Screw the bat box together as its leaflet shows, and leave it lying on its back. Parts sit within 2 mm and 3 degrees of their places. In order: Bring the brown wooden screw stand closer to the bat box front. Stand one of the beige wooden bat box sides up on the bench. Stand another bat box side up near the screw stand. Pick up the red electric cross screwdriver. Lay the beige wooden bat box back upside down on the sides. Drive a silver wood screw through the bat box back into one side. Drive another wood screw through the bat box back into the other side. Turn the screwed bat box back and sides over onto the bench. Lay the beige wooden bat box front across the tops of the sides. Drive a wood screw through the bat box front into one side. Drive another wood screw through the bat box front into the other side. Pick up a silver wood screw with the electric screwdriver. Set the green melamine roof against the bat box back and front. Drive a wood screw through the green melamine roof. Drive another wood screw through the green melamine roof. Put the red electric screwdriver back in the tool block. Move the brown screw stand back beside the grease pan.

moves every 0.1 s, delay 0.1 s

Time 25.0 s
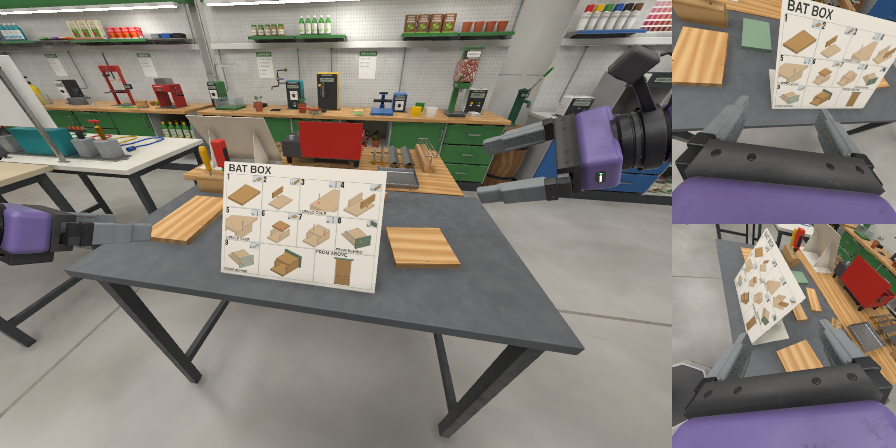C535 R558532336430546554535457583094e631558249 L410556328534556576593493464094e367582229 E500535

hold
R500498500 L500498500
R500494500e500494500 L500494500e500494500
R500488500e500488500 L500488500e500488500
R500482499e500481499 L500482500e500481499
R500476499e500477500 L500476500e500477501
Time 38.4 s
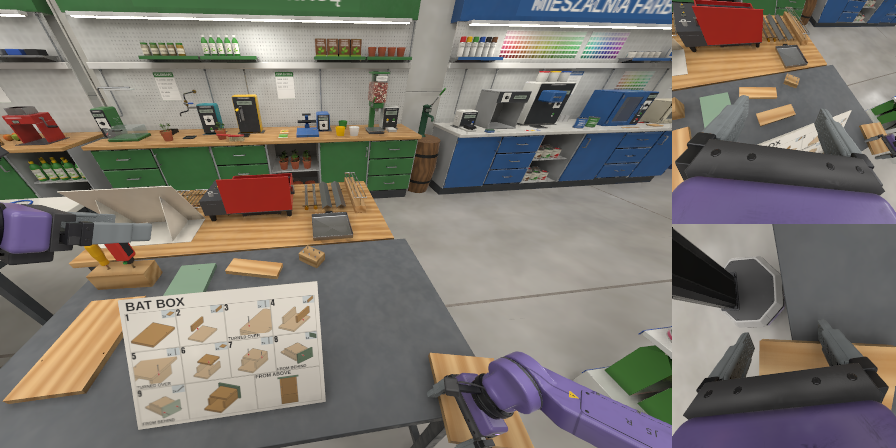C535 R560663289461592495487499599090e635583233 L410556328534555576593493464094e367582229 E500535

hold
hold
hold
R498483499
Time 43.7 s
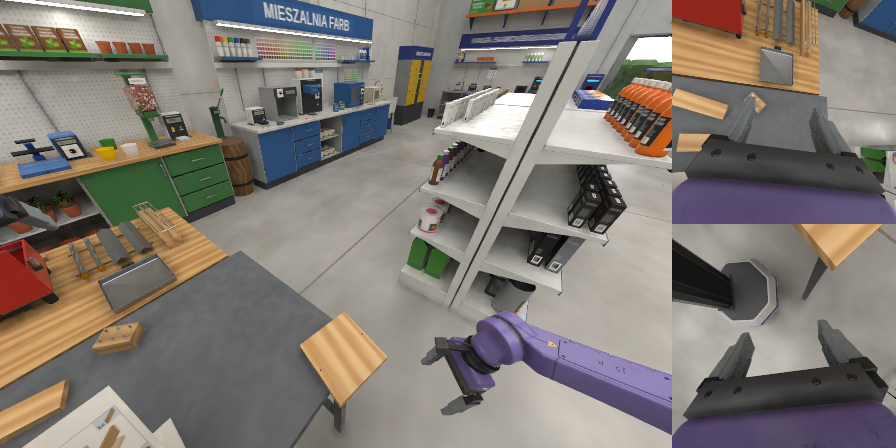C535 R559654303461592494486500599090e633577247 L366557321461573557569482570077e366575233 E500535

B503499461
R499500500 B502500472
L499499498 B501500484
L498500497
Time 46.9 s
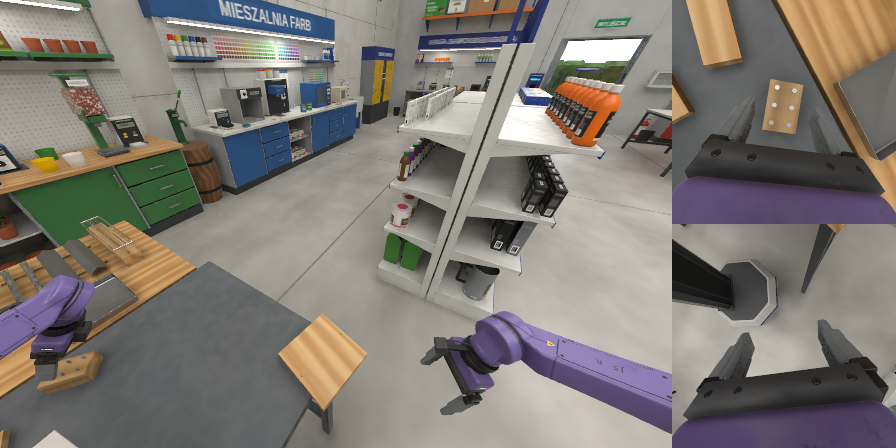C535 R558654303461592494486500599090e634577248 L330644311452586481464500593077e367578240 E500535

L500500500
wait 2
L495513498
L491526497
L491535497
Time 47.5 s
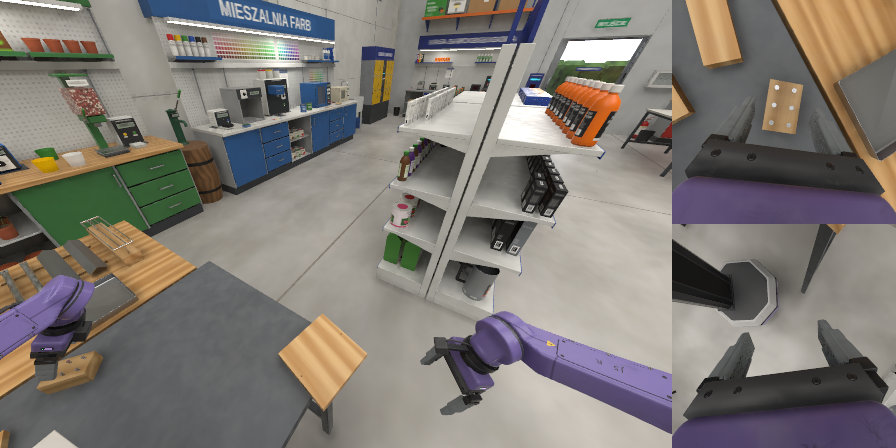C535 R558654304461592494486500599090e633577248 L329646311452586481464500593077e367578241 E500535

L494534499
L498532500
L500530500
L501520500
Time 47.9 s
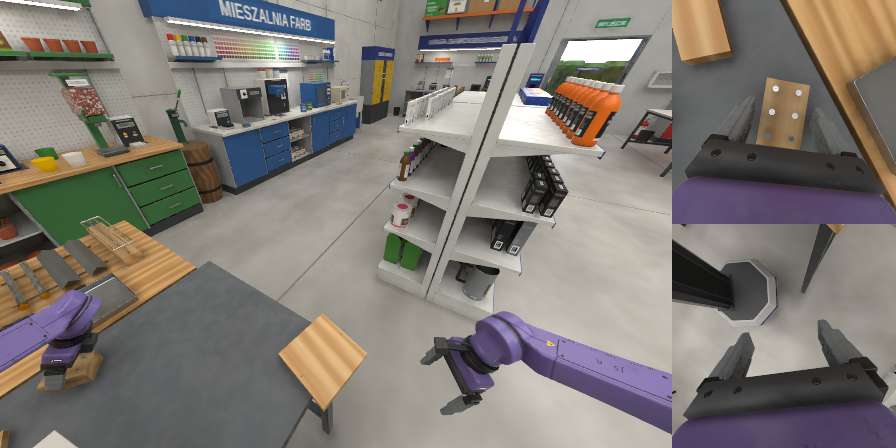C535 R558654303461592494486500599090e634577248 L327659310452586481464501593077e368579245 E500535

hold
hold
hold
L500499500501500500460
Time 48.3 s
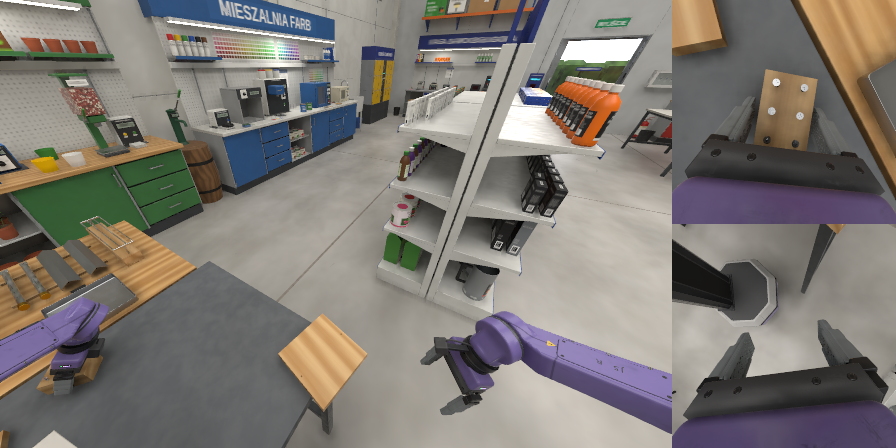C535 R558654303461592494486500599090e634577248 L328663310452586481464500593077e368579246 E500535

L500500500501500500460
L500500500500500500460
L500500500500500500490
L500500500500500500490
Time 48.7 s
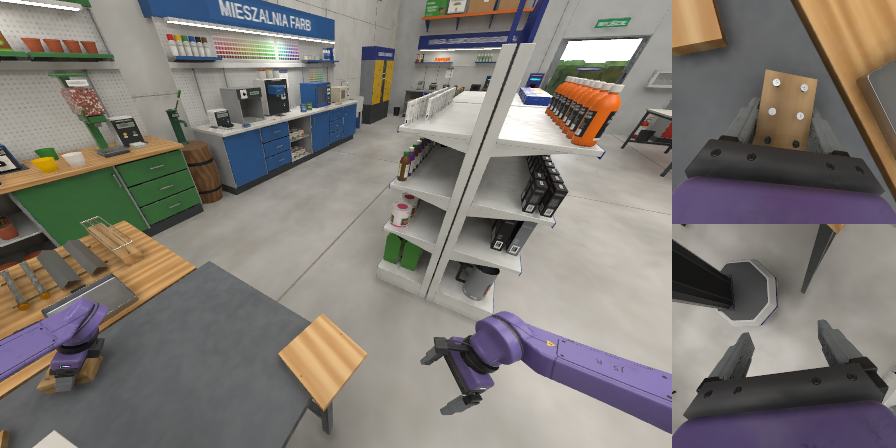C535 R558654303461592494486500599090e633577248 L327663310452586482464500593063e368579246 E500535

L500500500500500500490
hold
hold
hold
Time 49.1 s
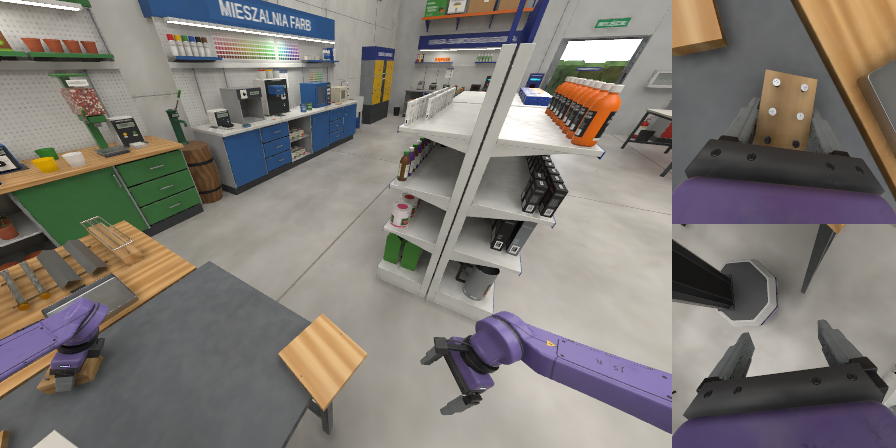C535 R558654303461592494486500599090e634577248 L328663310452586482464500593063e368579246 E500535

hold
L500477500
L503457501499501501500
L519451509496505503500
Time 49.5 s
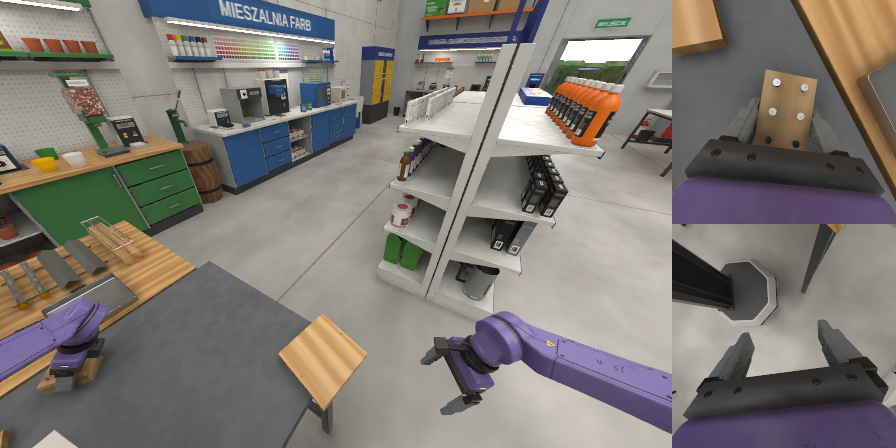C535 R558654303461592494486500599090e634577247 L328659310452586482464500593063e367578243 E500535

L537464516492510506500
L552477523490513508500
L558485524490514508500e505493529
L562491521491513507500e508494531
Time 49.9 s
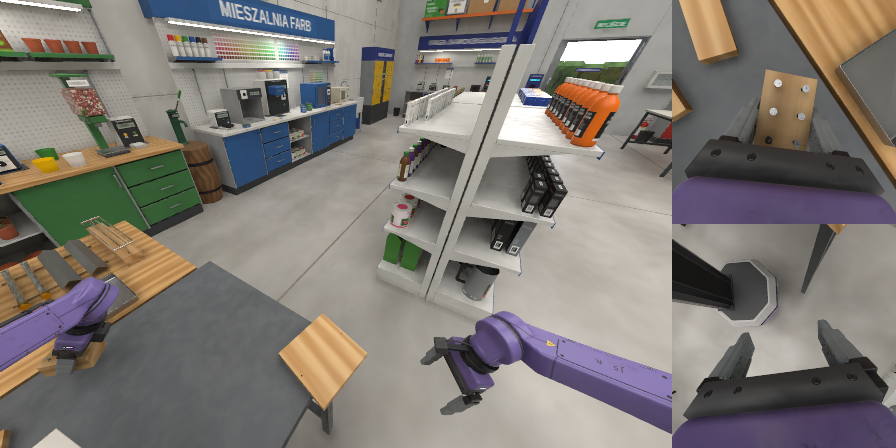C535 R558654304461592494486500599090e634577248 L340646316444581481475506597063e368576248 E500535

L563494518492513506500e510495533
L564496515493512505500
L564498514494512503500
L565501513496512502500
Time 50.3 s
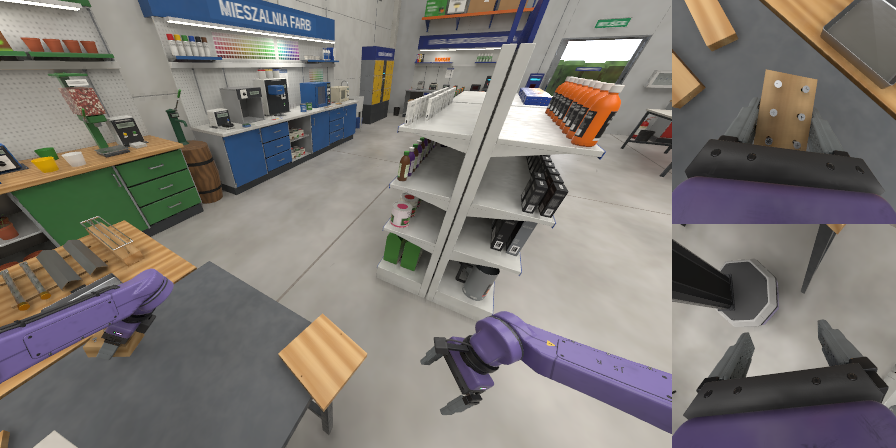C535 R558654304461592494486500599090e634577248 L363644323435574483490514598063e372574260 E500535

L565503512497512501500
L566504511498511500500
L566505511498511499500
L566506511499510498500
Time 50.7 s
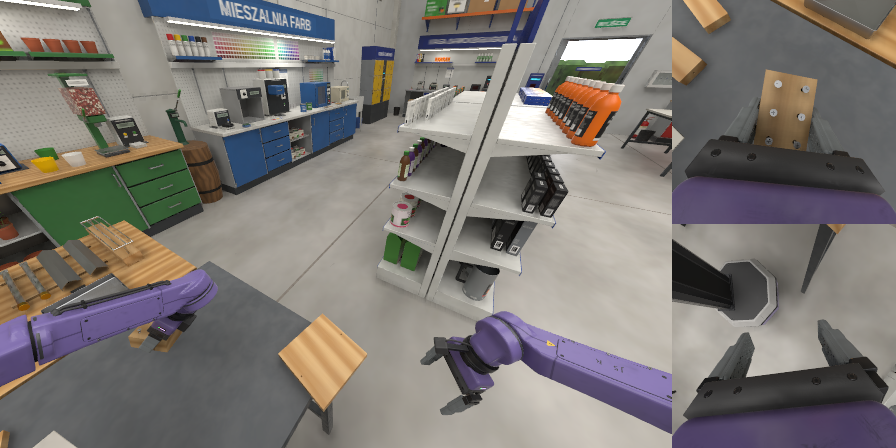C535 R558654303461592494486500599090e634577248 L386645327432573490504518598063e379572272 E500535

L566507511500510497500
L567507511502510496500
L567508512502510495500
L567508513503510494500
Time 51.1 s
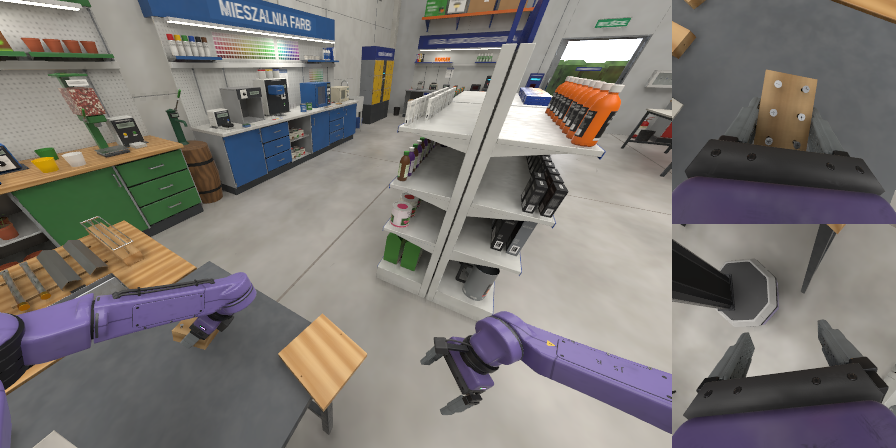C535 R558654303461592494486500599090e634577248 L409648332434575498517517597063e389573284 E500535

L566509514503510493500
L566509516505510491500
L566508518505510490500e529517519
L567507521506510489500
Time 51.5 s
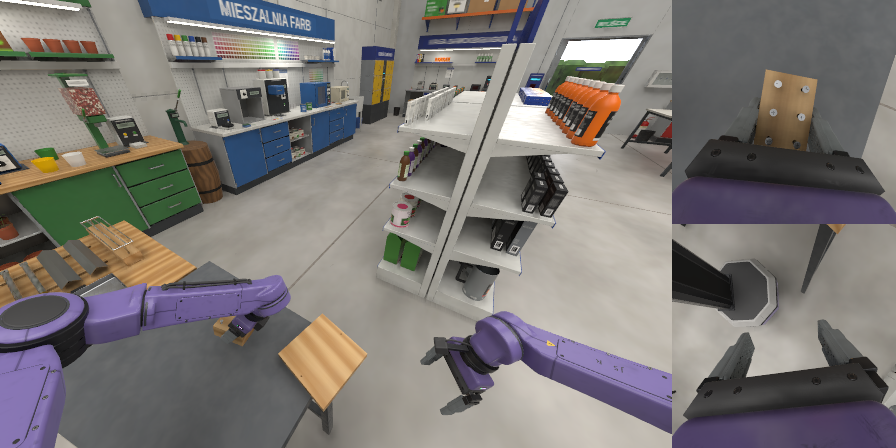C535 R558654303461592494486500599090e633577248 L433651337440580509530511595063e400577293 E500535

L563509521506509489500
L545517517506507491500
L524525509
L507522504502502497500
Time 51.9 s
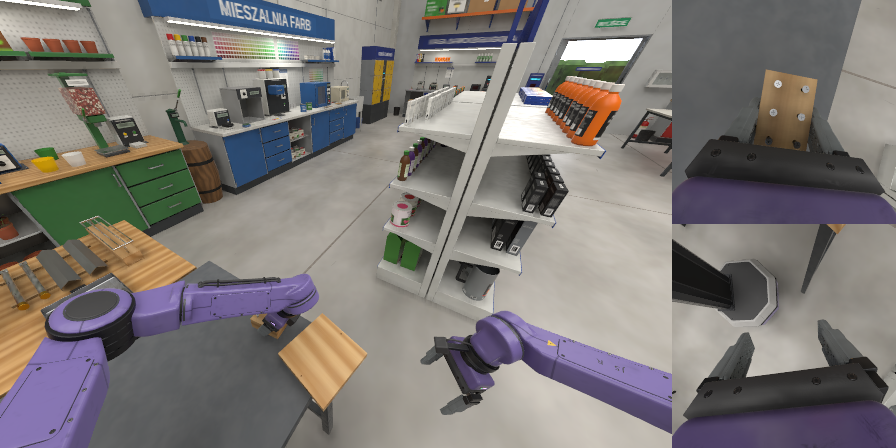C535 R558653303461592494486500599090e633577247 L453655344451585520540501592063e408584297 E500535

hold
hold
hold
hold
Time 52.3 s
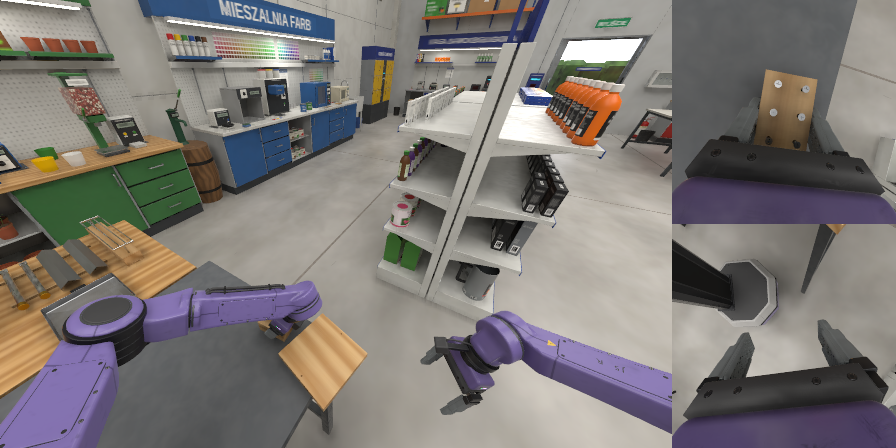C535 R558653303461592494486500599090e634577247 L454660344453586521541500591063e409586297 E500535

L501503500
L500506501
L500507501
L500505501
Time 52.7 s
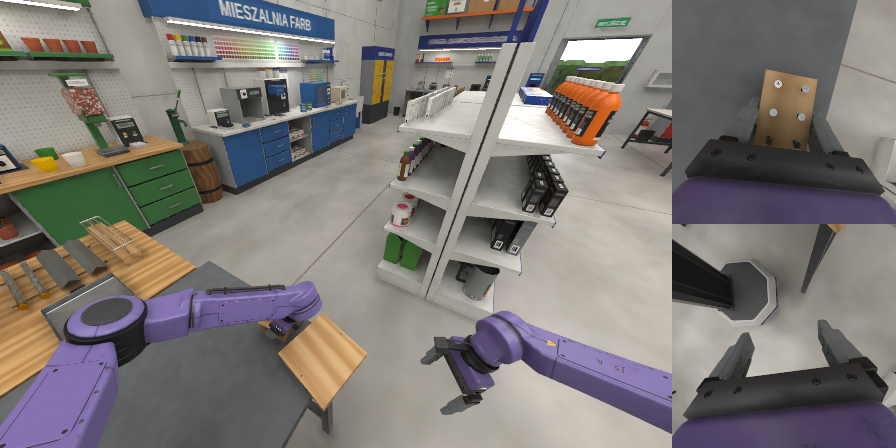C535 R558653303461592494486500599090e634577247 L454661345453586521541500591063e409587297 E500535

hold
L500501499500499500515
hold
hold
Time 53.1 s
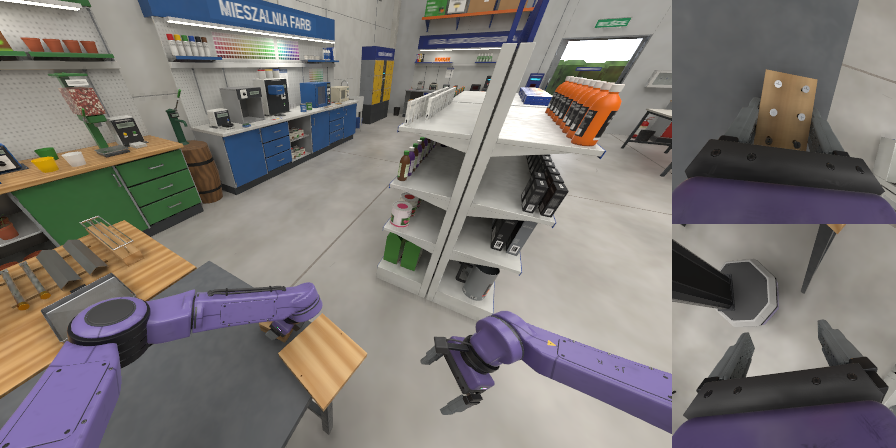C535 R558653303461592494486500599090e633577248 L454662345453586521541500591078e409587297 E500535

hold
hold
L500500500
hold
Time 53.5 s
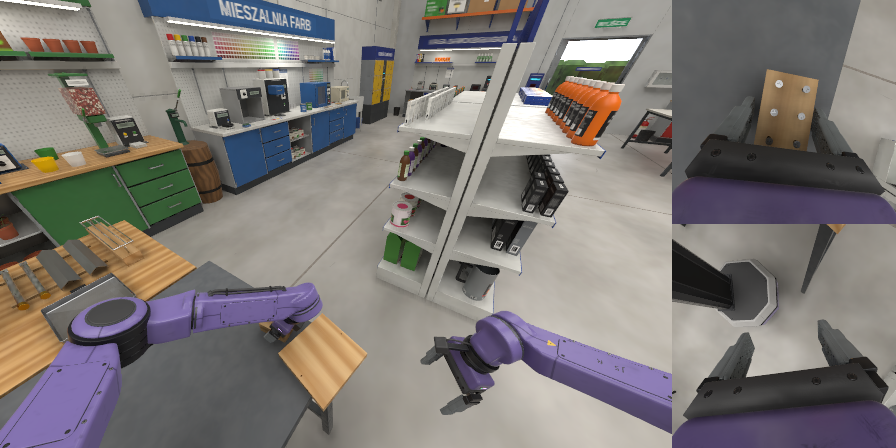C535 R558653303461592494486500599090e634577247 L454662345453586521540500592078e409587297 E500535

hold
hold
L502485499
L504470498
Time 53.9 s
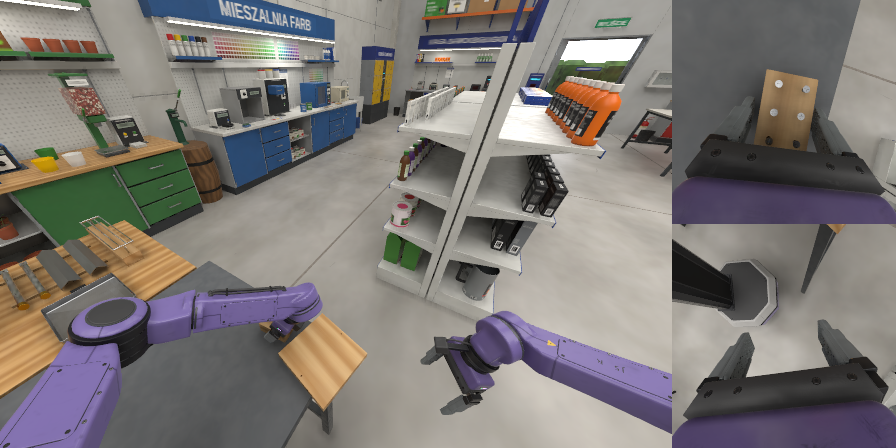C535 R558653303461592494486500599090e634577247 L454662344453586521540500592078e409587297 E500535

L506457497
L506459497
L505471498
L502486499499500501500
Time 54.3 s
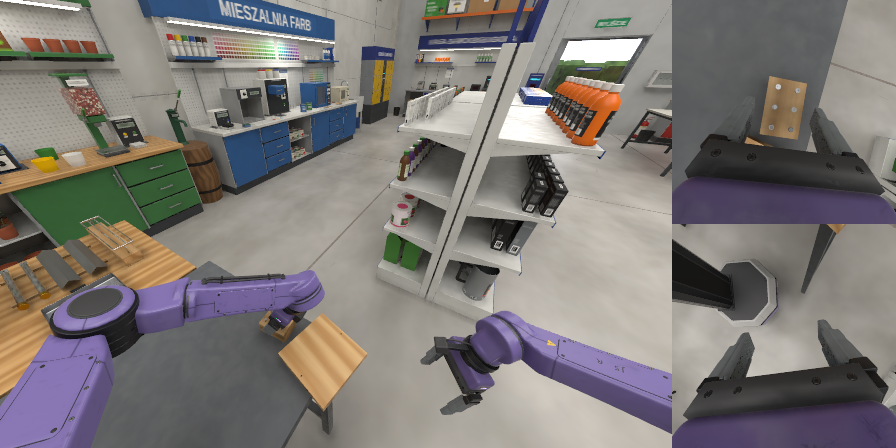C535 R558653304461592494486500599090e633577248 L456647344453586521540499591078e408579298 E500535

L500496500
hold
hold
hold
